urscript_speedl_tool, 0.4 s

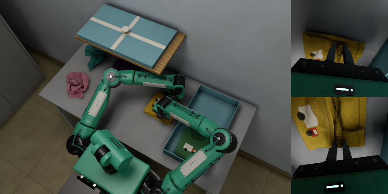R -17 1415 685, -12 98 15, 85 18 -50, 16. L 53 1415 799, -18 98 6, 84 19 -50, 21. Base. Camera 1452, -7 86 50, 100 8 0

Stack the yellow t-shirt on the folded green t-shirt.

speedl(in_tool([0.000, -0.007, -0.006, -0.43, 0.00, -0.02]), a=5) # right
rq_move(141) # right
speedl(in_tool([0.001, -0.008, -0.003, -0.42, 0.00, 0.02]), a=5) # left
rq_move(143) # left
set_base([0.000, 0.000, 0.000])
